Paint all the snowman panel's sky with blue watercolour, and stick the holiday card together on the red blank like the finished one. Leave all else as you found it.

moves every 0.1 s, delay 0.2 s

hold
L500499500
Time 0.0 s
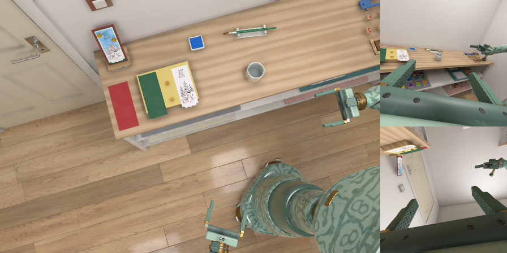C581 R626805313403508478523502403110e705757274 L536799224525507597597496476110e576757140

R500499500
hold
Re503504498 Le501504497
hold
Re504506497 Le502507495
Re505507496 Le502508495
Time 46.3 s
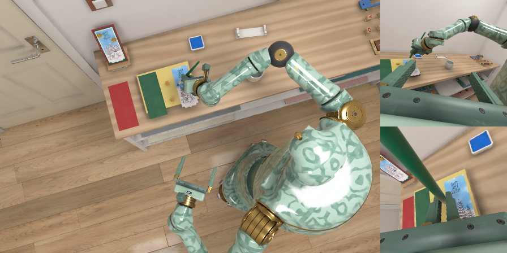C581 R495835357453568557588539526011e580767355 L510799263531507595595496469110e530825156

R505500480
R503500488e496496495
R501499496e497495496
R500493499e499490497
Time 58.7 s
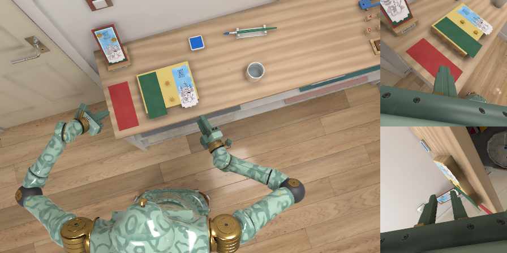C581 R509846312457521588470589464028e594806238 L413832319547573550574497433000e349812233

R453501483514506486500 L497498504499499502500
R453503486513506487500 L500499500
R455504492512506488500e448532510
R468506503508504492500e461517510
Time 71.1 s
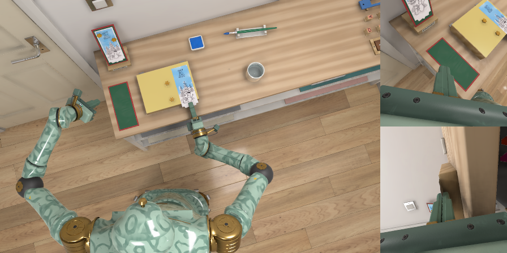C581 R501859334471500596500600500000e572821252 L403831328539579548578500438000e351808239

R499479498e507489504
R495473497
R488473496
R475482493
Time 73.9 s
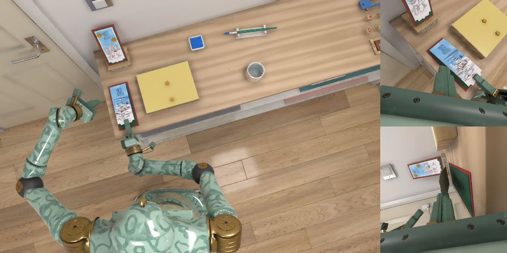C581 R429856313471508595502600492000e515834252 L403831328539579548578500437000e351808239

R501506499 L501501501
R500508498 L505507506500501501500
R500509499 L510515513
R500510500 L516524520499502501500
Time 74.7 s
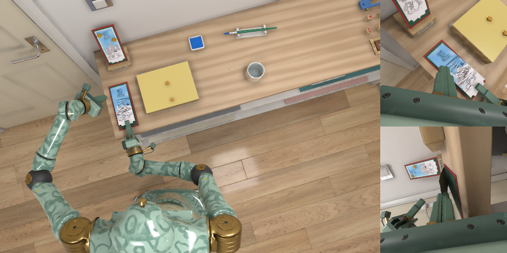C581 R429862312471508595502600493000e513835251 L409841337539580545576500435000e359811247

L517531522499502502500
L511527514500501501500
L506524507
L502519502500500500500
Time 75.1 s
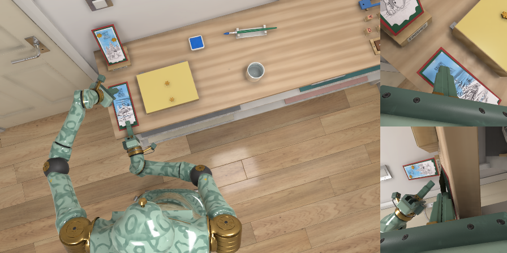C581 R429864312471508595502600493000e513835250 L417856349539583541573500431000e374814257

L500514500
R500500500 L500507500
L500504500500500501500
hold
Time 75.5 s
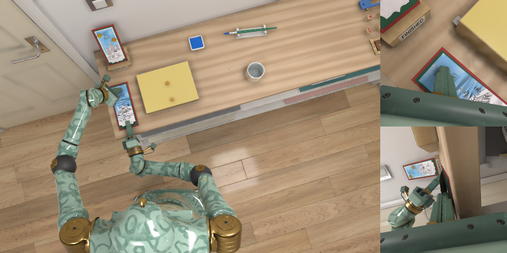C581 R429864312471508595502600493000e513835250 L419864351539583541572500431000e378816258

hold
hold
hold
hold
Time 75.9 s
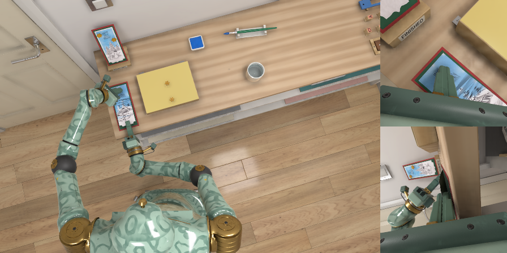C581 R429864312471508595502600493000e513835250 L419864351539583541572500431000e378816259

hold
R500497500500500500513
R500494500
R501496500
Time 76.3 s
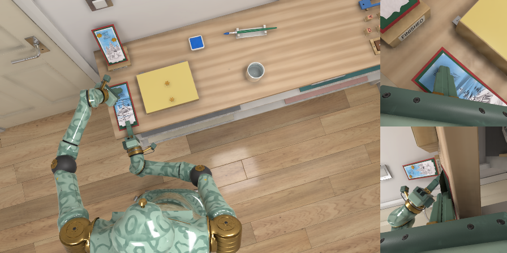C581 R429864312471508595502600493000e513835250 L419864351539583541572500431000e378816259

R501498499
R503498491
R506498483500500500503
R509496479
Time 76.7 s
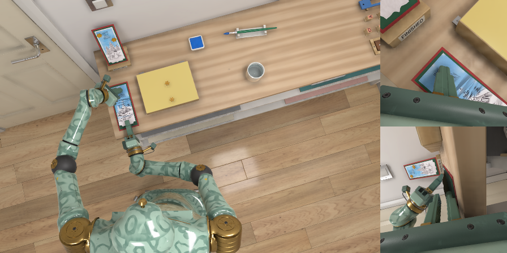C581 R429862312471508595502600493013e513835251 L419864351539583541572500431000e378816259

R512493477500500500509 L500502499
R518488478 L500495499
R522483478500500500509 L502487495
R524480477e528504497 L506486482
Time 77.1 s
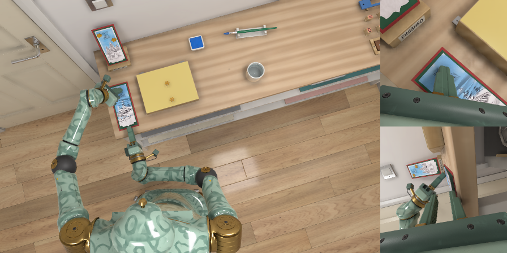C581 R433861303471508595503600492025e520839248 L419864351539583541572500431000e378816258

R524481477501500501506e526503496 L509493466e480511479
R521484480 L510501462
R517487484 L509506467
R509492492 L506511480
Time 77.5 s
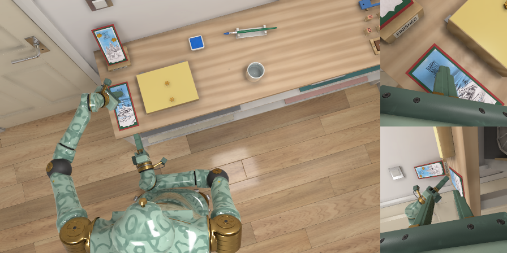C581 R443853294470508595502600492040e532841246 L421860343538583541572501431000e372818254

R503497498 L503514492
L500510498
R500500500 L500503499
L500495499
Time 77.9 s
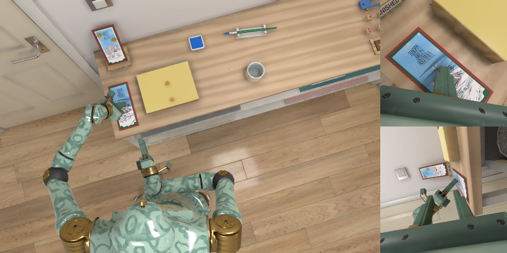C581 R448849290470508595502600493040e536842245 L424864334538583541572501431000e369822248

L501488495
L505487481
L510493467
L511501463
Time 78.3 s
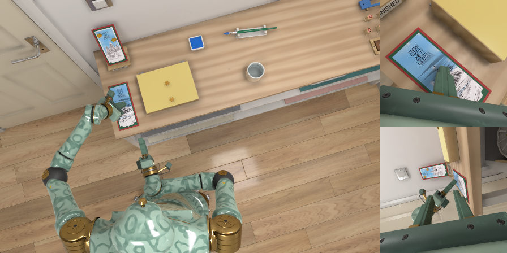C581 R448849290470508595502600493040e536842245 L424862333538583541572500431000e368821247

L509506468
L506511480
L503514492
L501510498
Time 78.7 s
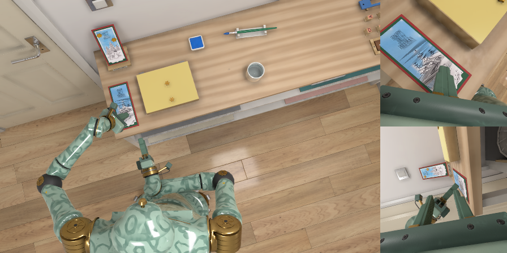C581 R448849290470507595502600493040e536842245 L429862319538583541572501431000e362823240

L500503500
L500494500
L501484502499499500510
L507476512500494500509
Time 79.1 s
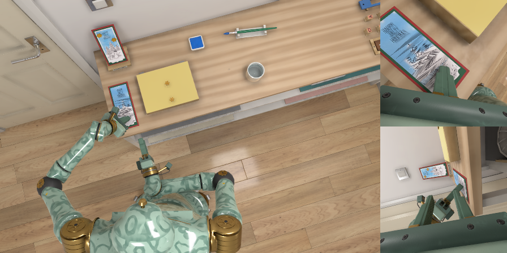C581 R448849290470507595502600493040e536842245 L429864317538583541572501431000e362824238

L513477521500489500508
L518481528499485500500e523493528
L519486531499482501511e525487532
L520488531500482501500e525482533
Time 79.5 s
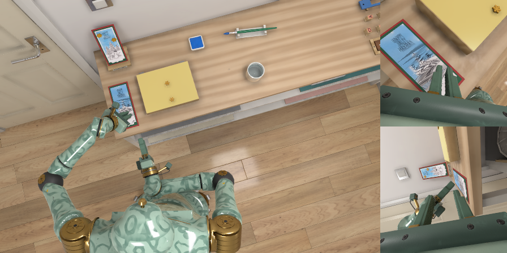C581 R448849290470507595502600493040e536842245 L432856322535583544578500438017e365822244

L521488532500482501508e528479533
L526489532500483501500e533475533
L532491531500485500500e539472532
L539493528500490500500e544472528
